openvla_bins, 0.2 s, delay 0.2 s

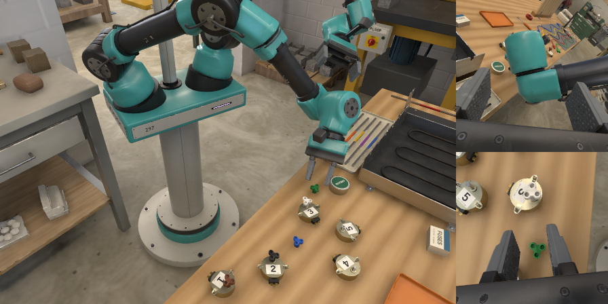R 230 67 835, -29 96 0, -90 -27 33, 36. L 307 -235 908, -18 77 -62, -92 -36 -17, 94. Camera 1444, 0 -77 -64

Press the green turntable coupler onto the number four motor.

129 128 129 135 80 90 98 128 128 128 128 128 128 255
